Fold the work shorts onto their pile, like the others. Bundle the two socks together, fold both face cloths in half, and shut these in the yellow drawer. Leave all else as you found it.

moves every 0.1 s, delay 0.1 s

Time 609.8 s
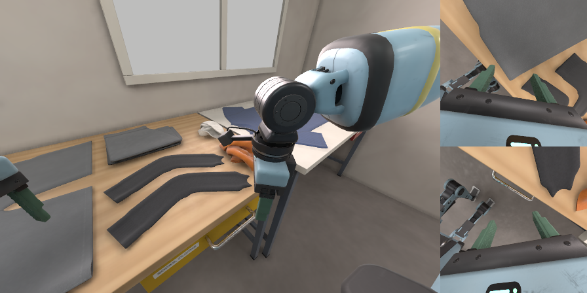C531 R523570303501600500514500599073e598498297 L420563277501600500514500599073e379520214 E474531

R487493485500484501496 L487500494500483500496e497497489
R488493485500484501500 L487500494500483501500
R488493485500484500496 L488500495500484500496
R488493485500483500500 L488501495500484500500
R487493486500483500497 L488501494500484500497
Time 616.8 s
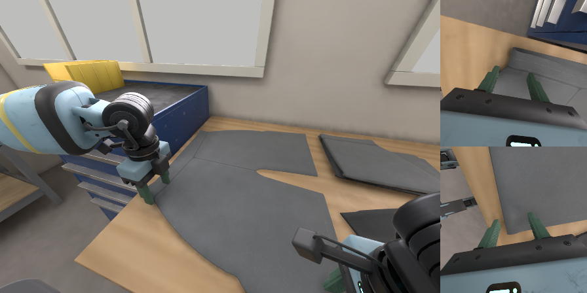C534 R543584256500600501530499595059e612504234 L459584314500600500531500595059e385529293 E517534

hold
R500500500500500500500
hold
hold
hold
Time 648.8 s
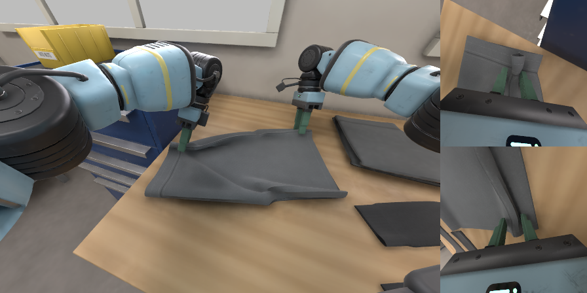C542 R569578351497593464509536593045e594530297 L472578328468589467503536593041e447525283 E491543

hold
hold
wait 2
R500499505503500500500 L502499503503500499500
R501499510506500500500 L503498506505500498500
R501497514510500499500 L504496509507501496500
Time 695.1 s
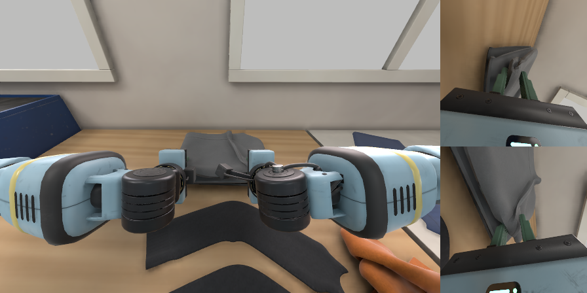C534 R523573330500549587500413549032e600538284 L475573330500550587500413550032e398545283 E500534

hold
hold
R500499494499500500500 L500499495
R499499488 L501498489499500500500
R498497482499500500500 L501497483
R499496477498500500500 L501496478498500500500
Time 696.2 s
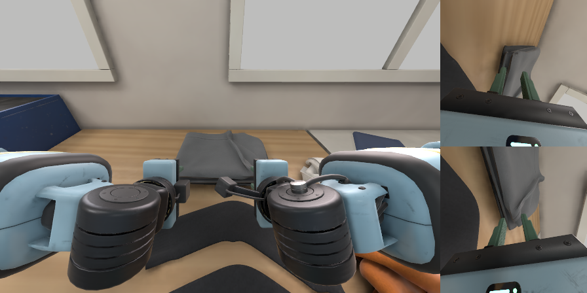C534 R524568313500558582500418558035e600534283 L474568313500557582500418557034e399534282 E500534

R508490480488500500500 L493492478487500500500
R510489481487501500500 L492490480487499500500
R512488481487501500500e505495495 L491488481487499500500e492483491
R514486481487500500500e515482487 L490487481487500500500e489482488
R516483481487500500503 L489486482487500500503
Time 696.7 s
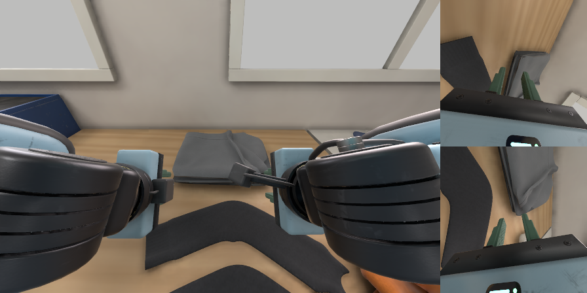C534 R530562301500575566500434575035e605527278 L470562301500575566500434575035e394526277 E500534

R517481483487500500500 L488484483487500500500
R518482485487500500500 L487484485487500500500
R519481487488500500500 L486484487487500500500
R519481488489500500500 L486484488489500500500
R516485492491500500500 L489487491492500500500
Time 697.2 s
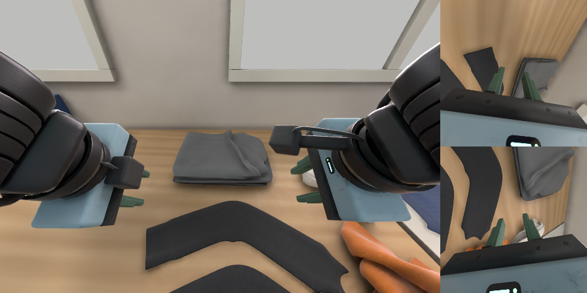C534 R540552293500588547500453588038e614522270 L462554293501588547500453588038e388522272 E500534

R511490496494501500503 L492491495494500500503
R506495498497501500500 L496496498
hold
L500500500
hold
hold
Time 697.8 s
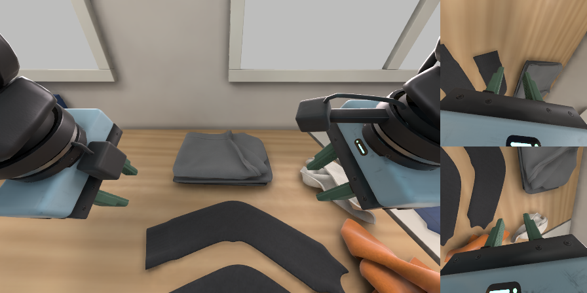C534 R543549292500591542500458591041e616522268 L460551292501590543500457590041e386522270 E500534

hold
R497500505499499500503
R494501510498498499509
R490502517497498499500 L500500500499500500500
R487502521496497499509
R485503524495496499500
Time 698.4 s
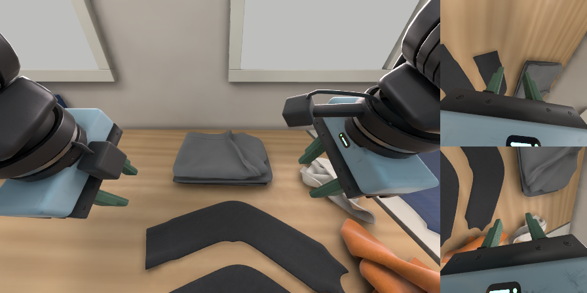C534 R540549297500592539498461592057e612523272 L460551292501591542500458591041e386522271 E500534

R484504526495496499508e482501513
R484505527496496499500e481500512
R484505527496496499509
R484506526495496499500
R485506526495496499508
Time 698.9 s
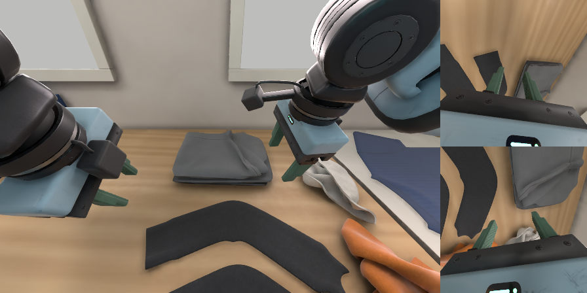C534 R531551311499596529490471595076e601524280 L460551292501591542500458591041e386521270 E500534

R485507526496496499500
R485507526496496499508
R485508526495496499500
R486508526495496498509
R486508525496496498500
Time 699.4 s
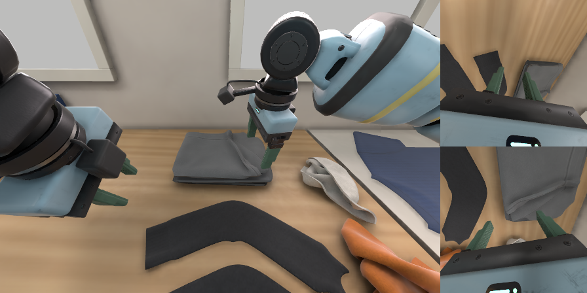C534 R523555325499598519482481596099e588526286 L460551292501591542500458591041e386521270 E500534

R486508525496496499508e474499507
R486508526496496499500
R486508526496496499500
R485511527496496499500
R484510529496496500500
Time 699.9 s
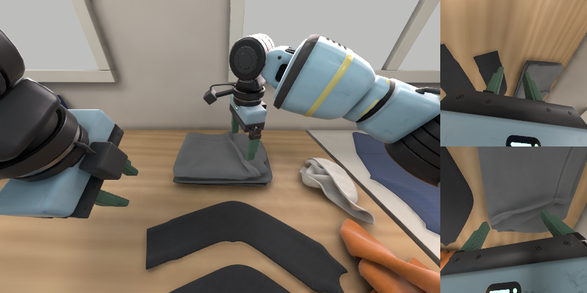C534 R515560340500600510474491596109e571528290 L460552292501591542500458591041e386522271 E500534

R485510527496496500500
R487510525497497499500
R490511522497497499500
R493512517497497500500
R500514510498498500500
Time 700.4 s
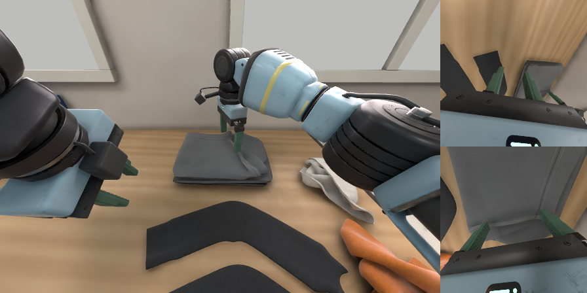C534 R508566353500600501467499594109e546529289 L460552292501591542500458591041e386522271 E500534

R509516504
R515516501
R516513499
R511508498
hold
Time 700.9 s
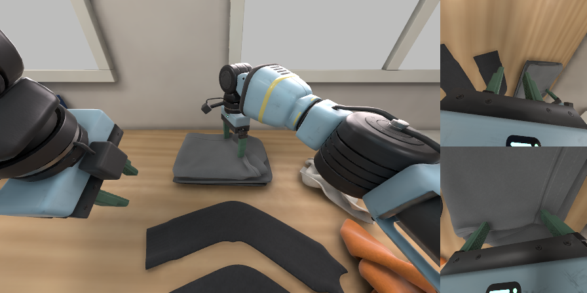C534 R514574354500600500466500594109e555534291 L460552292501591542500458591041e386522271 E500534

R501501499
hold
hold
hold
R500501500
R500503500
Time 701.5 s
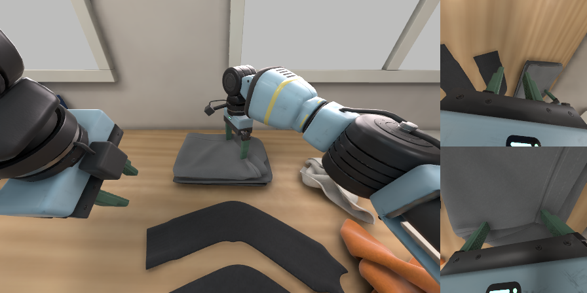C534 R514574354500600500466500594109e556534291 L460552292501591542500458591041e386522271 E500534

R500503500
R500503500
R500503500
R500503500
hold
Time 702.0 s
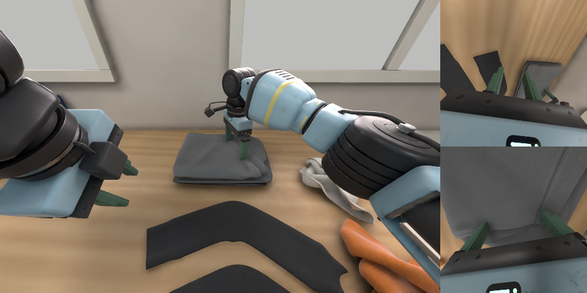C534 R514576354500600500466500594109e557535291 L460552292501591542500458591041e386522271 E500534

hold
R500502500
hold
hold
R500499500
R501495500
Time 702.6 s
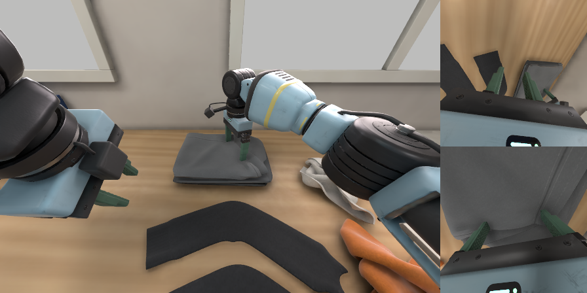C534 R514576354500600500466500594109e557535291 L460552292501591542500458591041e386522271 E500534

R502489499
R504482497
R505477494500500500492
R507476492502502500500
R509477490504504501492
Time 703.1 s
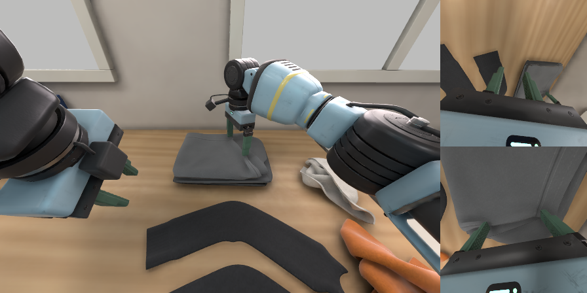C534 R516569353500600500466500594104e558532291 L460552292501591542500458591041e386522271 E500534

R512479485505505501500
R514480481505505501493
R515481477504505501500e537492495
R516483474504505501494e536488492
R516488472504505501500e538490489
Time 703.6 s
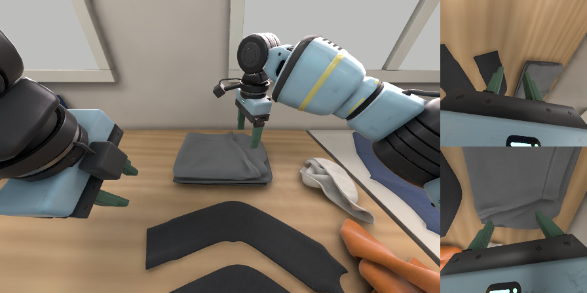C534 R523556342500599511476490596083e580526288 L460552292501591542500458591041e386522271 E500534

R516491473504505501500e533490489
R514494477503504500500
R510497483502502500500
R504500491
R501500497499500500497
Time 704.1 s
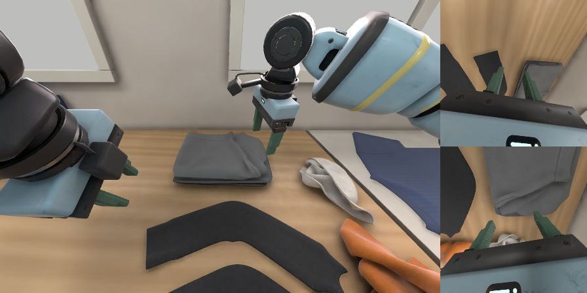C534 R530553330500598518482483597083e593524284 L460552292501591542500458591041e386522271 E500534

R500500500
hold
hold
hold
B496499500
B485497501
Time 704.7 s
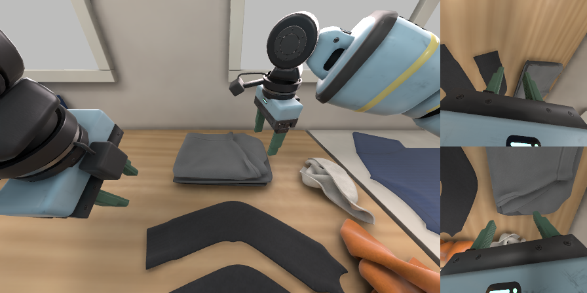C534 R530553330500599517482484597080e593524284 L460552292501591542500458591041e386522271 E500534

B470494501
B456491501
B448489502
B446488502
B449489502
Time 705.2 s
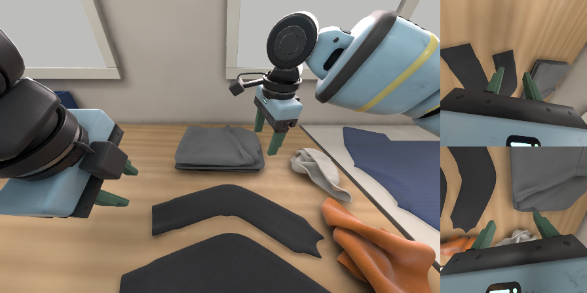C534 R530553330500599517482484597080e593524281 L460552292501591542500458591041e387522268 E500534

B459491501
B472494501
B489497500
hold
hold
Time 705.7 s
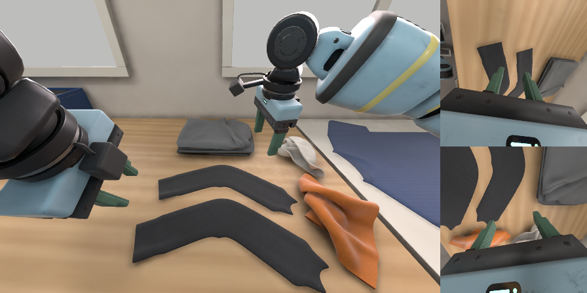C534 R530553330500599517482483597080e593524285 L460552292501591542500458591041e386522271 E500534

hold
hold
hold
hold
hold
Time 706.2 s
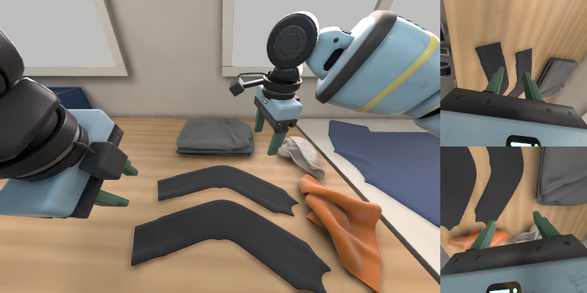C534 R530553330500599517482484597080e593524284 L460552292501591542500458591041e386522271 E500534

R500495499e497506503 L500495499e503504504
R500486499e494509505 L500487499e506506509
R500479499e491504504 L500480500e508502509
R500475500501500500500e490497502 L501475500501500500500e508495507
R500475500e489493502 L501474499e507492505
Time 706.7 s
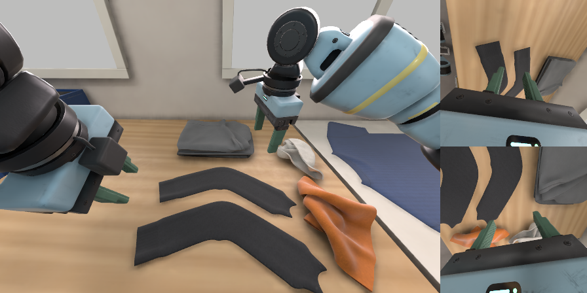C534 R530551332500599517482483597080e589531287 L460551294501591542500458591041e389528276 E500534

R500477500e491490500 L500477500e506490503
R500479500e494486499 L500479501e505489502
R500481501e496482498 L500480501e504488501
R500486501499500500500e499482497 L500485501e501488499
L500493501499500500500e500493500
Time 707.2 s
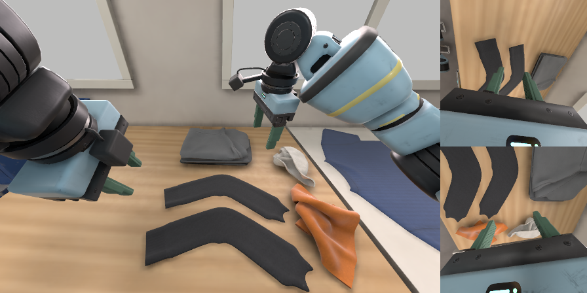C534 R530552335500598517482483597080e586536290 L460551297501590543500457590041e392534280 E500534

Le499498499
hold
hold
hold
R500499500
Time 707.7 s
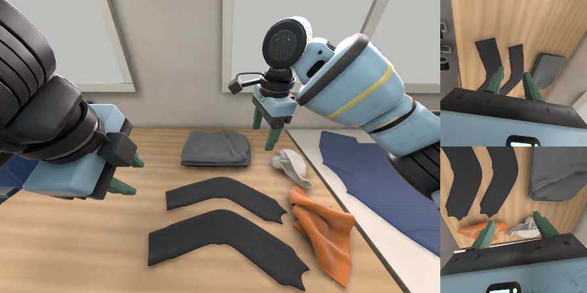C534 R530553336500599517482484597080e586537290 L460552298501591542500458591041e391536280 E500534

E495510
E486529
E477546
E477545
hold
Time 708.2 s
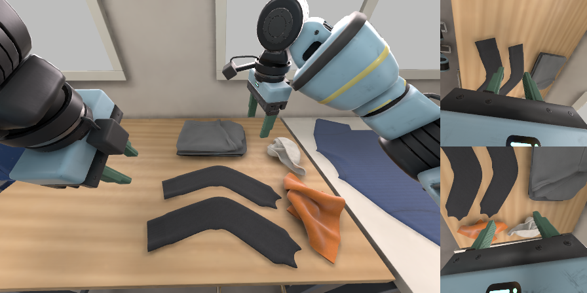C541 R524550339499599517476484596080e582535297 L456549296498591542494458591041e388533274 E496541

hold
hold
hold
hold
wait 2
R500500499500503500500 L500500501500502501500
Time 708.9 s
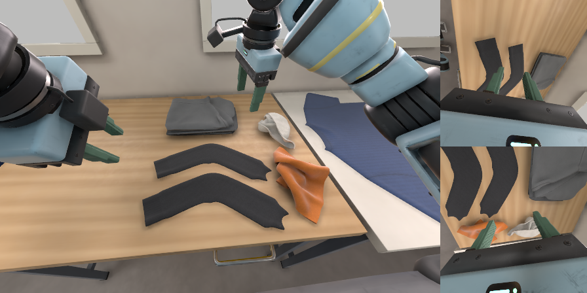C545 R519549340498599517472484595080e580533300 L453548295497591542491458590041e387531271 E494546

R501500498500506500497e503495499 L500500503499503501500e498496498
R502500497499510501500e506491498 L501501506498505501500e496494496
R503500496499513501500e508488497 L501501507498506501500e497495496
R503501495499515501500e508489496 L500502508498507501500e497496496
R503502495499517502496e508489496 L500502509497508502500e498497498
